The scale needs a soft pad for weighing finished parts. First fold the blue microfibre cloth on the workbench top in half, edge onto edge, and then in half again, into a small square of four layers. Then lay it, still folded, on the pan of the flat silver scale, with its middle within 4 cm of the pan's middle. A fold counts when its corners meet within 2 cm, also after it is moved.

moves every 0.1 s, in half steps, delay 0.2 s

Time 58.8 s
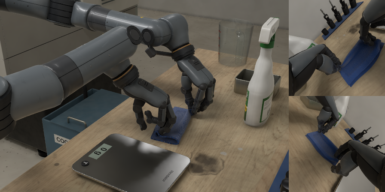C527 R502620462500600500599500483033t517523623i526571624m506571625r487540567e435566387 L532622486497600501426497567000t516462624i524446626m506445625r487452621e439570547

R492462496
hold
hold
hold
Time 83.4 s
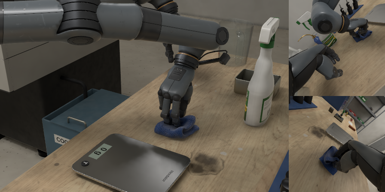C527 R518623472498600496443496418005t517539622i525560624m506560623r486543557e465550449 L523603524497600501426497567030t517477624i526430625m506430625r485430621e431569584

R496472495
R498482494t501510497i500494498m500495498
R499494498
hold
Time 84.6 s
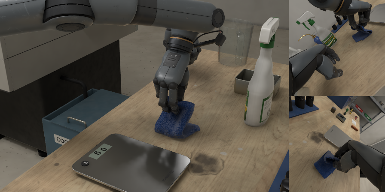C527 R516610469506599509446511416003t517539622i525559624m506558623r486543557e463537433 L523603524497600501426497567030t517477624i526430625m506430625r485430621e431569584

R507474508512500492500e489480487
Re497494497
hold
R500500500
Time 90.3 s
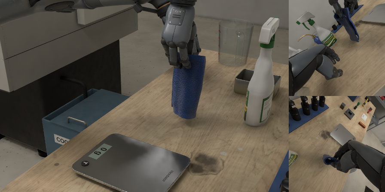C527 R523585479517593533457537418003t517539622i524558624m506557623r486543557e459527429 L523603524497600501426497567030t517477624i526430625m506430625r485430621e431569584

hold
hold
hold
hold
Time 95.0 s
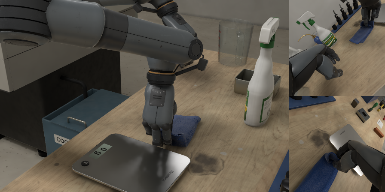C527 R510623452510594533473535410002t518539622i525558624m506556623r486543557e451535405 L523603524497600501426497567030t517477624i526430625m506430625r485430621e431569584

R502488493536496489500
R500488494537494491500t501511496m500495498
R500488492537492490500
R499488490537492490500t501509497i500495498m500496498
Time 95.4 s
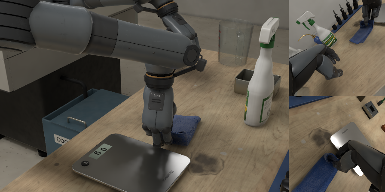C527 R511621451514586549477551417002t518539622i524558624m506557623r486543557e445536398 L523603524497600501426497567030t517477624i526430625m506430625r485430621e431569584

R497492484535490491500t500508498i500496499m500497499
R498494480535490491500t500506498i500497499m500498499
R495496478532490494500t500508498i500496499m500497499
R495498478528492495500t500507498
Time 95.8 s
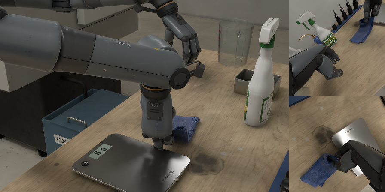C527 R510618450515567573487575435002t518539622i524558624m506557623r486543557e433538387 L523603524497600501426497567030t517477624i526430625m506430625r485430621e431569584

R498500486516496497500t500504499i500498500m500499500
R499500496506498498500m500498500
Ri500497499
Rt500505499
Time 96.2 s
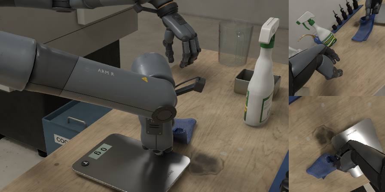C527 R510617446513554583491584447003t517538623i524557624m506557624r486543557e429539384 L523603524497600501426497567030t517477624i526430625m506430625r485430621e431569584

hold
L499500496500502500500t500502500i500498500m500498500r500498500
Ri500497499m500497499 L496500482497514499500
L493500464495526497500
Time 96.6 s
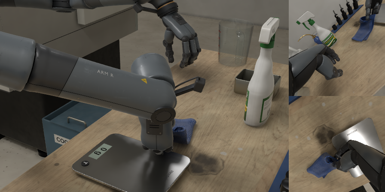C527 R510617447513553584492585448002t517538623i524557624m506557624r486543557e429539384 L523603524497600501426497567030t517477624i526430625m506430625r485430621e431569584

Rr500500501 L491504444494532495500
Rt500506498 L489510430496534495500e516500465
L487514425496534495500e517500461
L487518425494532495500
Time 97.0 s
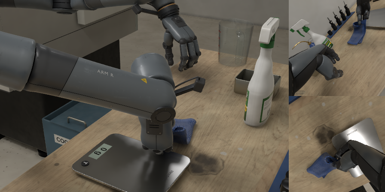C527 R509617447513553584492585448002t517538623i524557624m506557624r486543557e429539384 L522604517499600499438500578033t517478624i526428625m506428625r485428621e433570580

L487522426495532497500
L488524428495532497500
L487528431494532495500
L485532433494530495500
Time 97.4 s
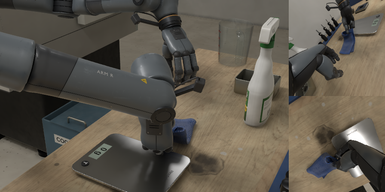C527 R509617447513553584492585448002t517538623i524557624m506557624r486543557e429539384 L520608500501600496459504591034t517478624i526428625m506428625r485428621e436571571

L488530447497520497500
R500498500 L489526466
L495516485
hold
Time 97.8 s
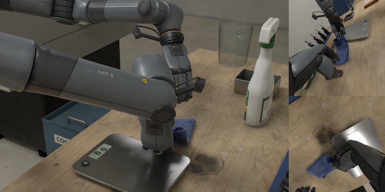C527 R510617446513553584492585448002t517538623i524557624m506557624r486543557e429539384 L517614486502600492479508597034t517478624i526428625m506428625r485428621e438573559

hold
hold
L498522480
L499542463
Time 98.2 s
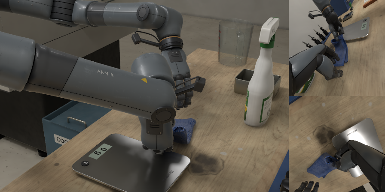C527 R510617447513553584492585448002t517538623i524557624m506557624r486543557e429539384 L516616484502600492480508598034t517478624i526428625m506428625r485428621e438573558

L500540466
L503526482
L502516493
L501510496
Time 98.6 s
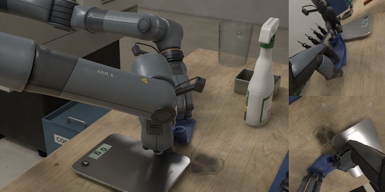C527 R510617446513553584492585448002t517538623i524557624m506557624r486543557e429539384 L516623478502600492480508598034t517478624i526428625m506428625r485428621e438575552

hold
hold
hold
L501504497t500497500r500504500
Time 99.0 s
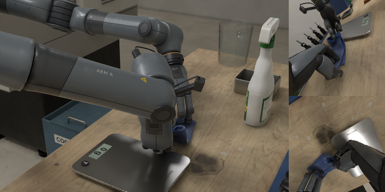C527 R509617447513553584492585448002t517538623i524557624m506557624r486543557e429539384 L516625477502600492479509597033t517478624i526429624m506429624r485428621e437576550

L501502496t500493499i500502500m500501500r501506500
L500502494t500492499i500503500
L502502493t500495499m500501500
L503502495503500501500t501496499i500502500m500502500r500502500
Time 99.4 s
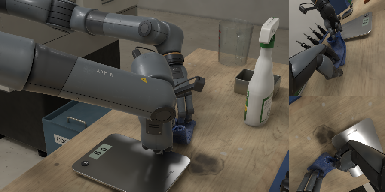C527 R509617447513553584492585448002t517538623i524557624m506557624r486543557e429539384 L517625476502600492480509598028t517474623i526430624m506430624r486433621e437575550

L501502496i500502499r500502500
L500500494505500503500t500497500i500502500m500501500
L501500491509500503500
L501500491513500502500r500501500e505472469
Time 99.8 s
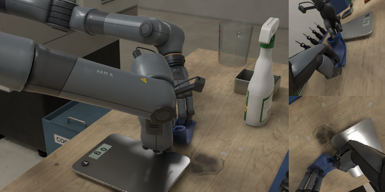C527 R509617446513553584492585448002t517538623i524557624m506557624r486543557e429539384 L517625475502600493479507598020t517470622i525434624m506433624r486436621e438574548

L501500491515500502500t500498500i500501500m500501501r500502500e503468463
L502500493513498502500m500501501e501472464
L502502493509500501500t500498499i500501500m500501500r500502500
L501502497504500501500t500498499m500501500r500502500
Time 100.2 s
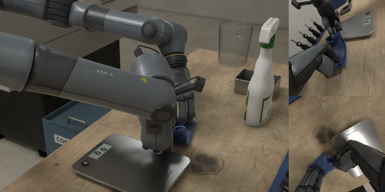C527 R509617446513553584492585448002t517538623i524557624m506557624r486543557e429539384 L517624474500600503479497598015t517467623i525437624m506435624r486438621e438568539

hold
Lt500499500
hold
Lt500498500i500501500
Lt500496499i500502500m500501500
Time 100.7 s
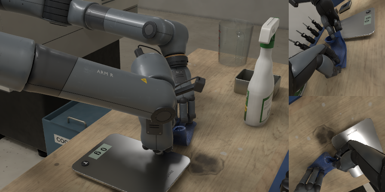C527 R509617446513553584492585448002t517538623i524557624m506557624r486543557e429539384 L517624473499600505479495598012t517465622i525438623m506436623r486439621e438566537

L500500500t500496499r500501500e504490499
Lt500496499i500502500m500502500
L501498502i500502500r500501500
L499492503r500501500
L499484503t500498500m500501500r500502500e506484506
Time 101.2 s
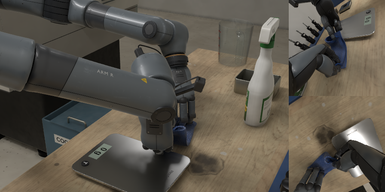C527 R510617446513553584492585448002t517538623i524557624m506557624r486543557e429539384 L517624473499600505479495598006t517461621i525440623m506438623r486440621e438565537

L501476502i500502499m500501500e506476506
L500472500m500502500e506478506
L497482499t500498500r500501500
hold
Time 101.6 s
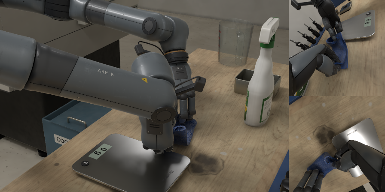C527 R510617447513553584492585448002t517538623i524557624m506557624r486543557e429539384 L517621473499600505479495598003t517459621i525441623m506439623r486442621e439562538

Li500502500m500501500r500501500
L501500502r500501500
L499496498t500498499i500503500m500501500r500501500
L498488488501494502500m500501500r500501500
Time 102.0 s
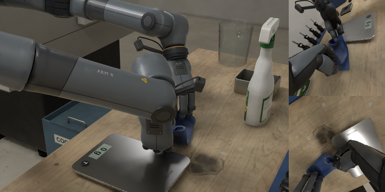C527 R510617447513553584492585448002t517538623i524557624m506557624r486543557e429539384 L517619473499600505479495598001t517459621i525441623m506441623r487443621e439561540

L497480476500488500500t501497499i500503499m500502500r500501500
L493482473500484500500
L489488478500484500500r500501500
L488500489500484500500
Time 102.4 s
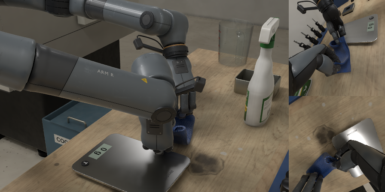C527 R510617446513553584492585448002t517538623i524557624m506557624r486543557e429539384 L517616471498600505475494597000t517459621i524442624m506442623r487444621e439560539

L487514500500486500500
L492524507i500503499
L495526512
L499524511
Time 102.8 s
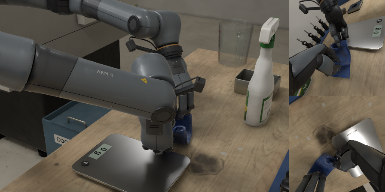C527 R510617446513553584492585448002t517538623i524557624m506557624r486543557e429539384 L515616468498600506464494593000t517459621i525442623m506443624r487445621e440560544

L500520508
L501512504
hold
hold
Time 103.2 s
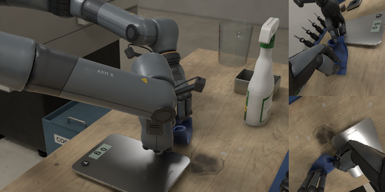C527 R510617446513553584492585448002t517538623i524557624m506557624r486543557e429539384 L514622470498600505463494593000t517459621i525442623m506443624r487445621e440563546

hold
L497500505
L497500509t500503501i500499500m500498500r500497500
L495500512500498500500t500512502i501493501m500492501r499490500
L495500512t500510502i500496501m500495501r499493500
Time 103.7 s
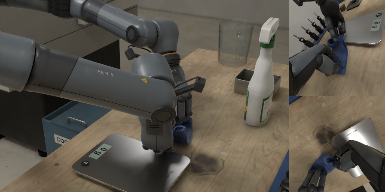C527 R510617446513553584492585448002t517538623i524557624m506557624r486543557e429539384 L514622470498600505463494593000t517459621i525442623m506443624r487445621e440563547

L493500513t500513502i501491501m500492501r499490500
L495498512t500505500i500497500m500498500r500497500
L497494509t500508500i501493500m500493500r499493500
L497488505t500508500i501492500m500492500r499492500
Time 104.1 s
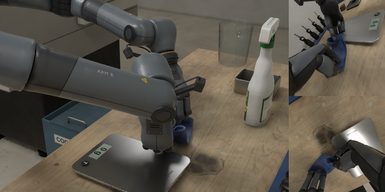C527 R510617446513553584492585448002t517538623i524557624m506557624r486543557e429539384 L513622473498600505462494592017t517470623i525436625m506436625r486436621e440563551

L497472505e503480510
L499454509e501472516
L503440529497490499500i500499500e500470540
L504436547497482499500e494468561
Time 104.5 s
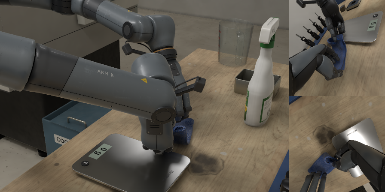C527 R510617446513553584492585448002t517538623i524557624m506557624r486543557e429539384 L512619474498600505462494592035t517479624i526427625m506427625r485427621e440561554

L510448572497478499500e491472570
L513466586496476499500e487482573
L514478592496476499500
L514488590497478499500
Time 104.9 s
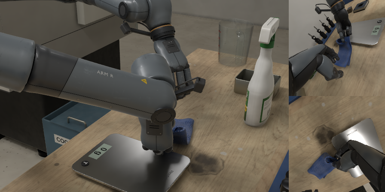C527 R509617446513553584492585448002t517538623i524557624m506557624r486543557e429539384 L514607484499600504452496588038t517480624i526426625m506426625r485426621e439555565

L512492578497480499500
L508496560497482499500
L504498534
L501500510500496500500
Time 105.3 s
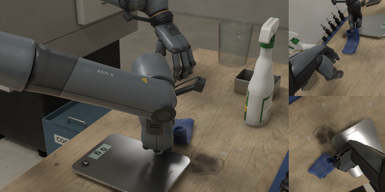C527 R510617447513553584492585448002t517538623i524557624m506557624r486543557e429539384 L517603504500600500436500577038t517480624i526426625m506426625r485426621e434553582

hold
hold
hold
L491504484506490500500t500503500i500498500m500497500r500497500
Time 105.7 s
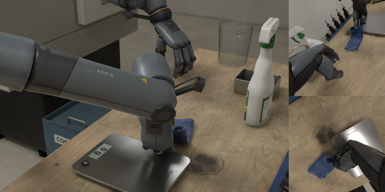C527 R510617446513553584492585448002t517538623i524557624m506557624r486543557e429539384 L517603507500600500434500575038t517480624i526426625m506426625r485426621e433553583

L479510467511476501500t500508500i501492500m500492500r499492500
L469516449513472500500t500514500i501487500m500487500r499487500e508480479
Re501496502 L464522438513472500500t500517500i502484500m500484500r499484500
L461528437513472502500t500512500
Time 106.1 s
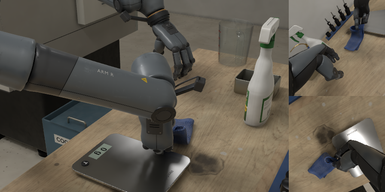C527 R510617447513553584492585448002t517538623i524557624m506557624r486543557e429540384 L515604503499600505426496567048t517485624i526421625m506421625r484421621e435551580

L464534438511470501500
L465540442511470501500
L467540443511472501500
L473534454511474501500
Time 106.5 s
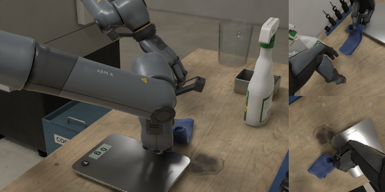C527 R510617446513553584492585448002t517538623i524557624m506557624r486543557e429539384 L506611489496599514413490548075t517499624i528408625m506407625r483407621e438551569

L479526467511478501500
L488516483506488500500
hold
hold
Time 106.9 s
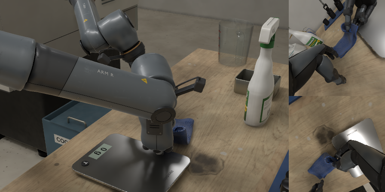C527 R510617446513553584492585448002t517538623i524557624m506557624r486543557e429539384 L501617481493598520406487532076t517500624i528407625m506407625r483407621e440552560

L501500502500500500500
hold
L500502500
L499512504
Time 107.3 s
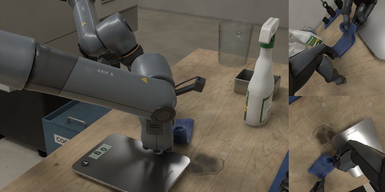C527 R510617447513553584492585448002t517538623i524557624m506557624r486543557e429539384 L501618480493598521406487531076t517500624i528407625m506407625r483407621e440553559

L500522508
L502522508
L501518502
L500510500
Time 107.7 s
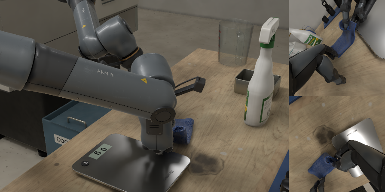C527 R510617446513553584492585448002t517538623i524557624m506557624r486543557e429539384 L501621481493598521406486531076t517500624i528407625m506407625r483407621e440554559

hold
hold
hold
R499502496
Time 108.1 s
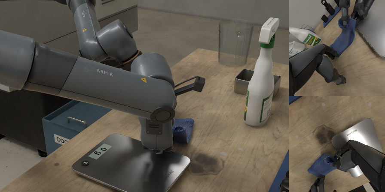C527 R509617446513553584492585448002t517538623i524557624m506557624r486543557e429539384 L501622481493598521406487531076t517500624i528408625m506407625r483407621e440555559

R498502492
R499502490 Li500499500
R499500490
R499500490
R498502492
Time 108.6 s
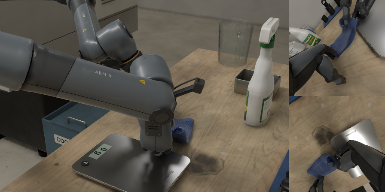C527 R509617445513553584492585448002t517538623i524557624m506557624r486543557e428539384 L501622481494598521406487531076t517500624i528408625m506407625r483407621e440555559

hold
hold
hold
Li500498501
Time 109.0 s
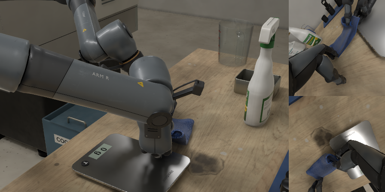C527 R509617444513553584492585448002t517539623i524557624m506557625r486543557e427539383 L501622481494598520406487531076t517500624i528408625m506407625r483407621e440555559

hold
L498502501i500498500
R501500497 L498496501
L498492501
L496490501501500502500
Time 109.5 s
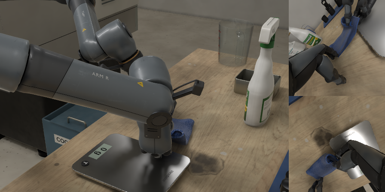C527 R509617444513553584492585448002t517539623i524557624m506557625r486543557e427539383 L501622481494598520406487531076t517500624i528407625m506407625r483407621e440555560

L494492502
Li500501500
L498498501
Li500501500
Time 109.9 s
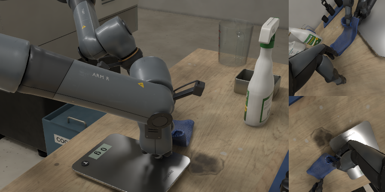C527 R509617443513553584492585448002t517539623i524557624m506557625r486543557e427539383 L500621482493598521406486531077t517500624i528406625m506407625r483407621e440554560

hold
L497502499
L496504493
L493508490
L496512493
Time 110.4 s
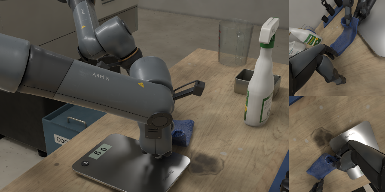C527 R509617443513553584492585448002t517539623i524557624m506557625r486543557e427539383 L500621481493598521406486531076t517500624i528407625m506407625r483407621e440554560

L499512498
hold
hold
L498504501
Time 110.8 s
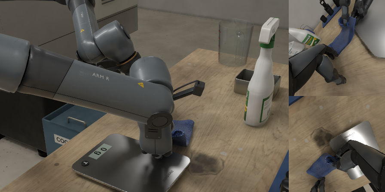C527 R509617443513553584492585448002t517539623i524557624m506557625r486543557e427539383 L499623480493598521406486531076t517500624i528407625m506407625r483407621e440555559

L500506500
L500506500
hold
hold
R499500498
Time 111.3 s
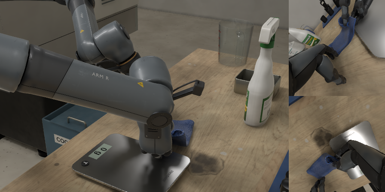C527 R509617443513553584492585448002t517539623i524557624m506557625r486543557e427539383 L499623480493598520406487531076t517500624i528407625m506407625r483407621e440556559

R498500494
R497500490 L499506503i500500499
R497500490
R497500490
R497500490
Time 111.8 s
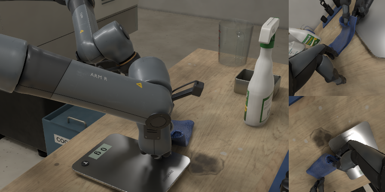C527 R508617442513553584492585448002t517539623i524557624m506557625r486543557e427539383 L499623480494598520406487531076t517500624i528407625m506407625r483407621e440556559

R498500492
Li500501501
hold
hold
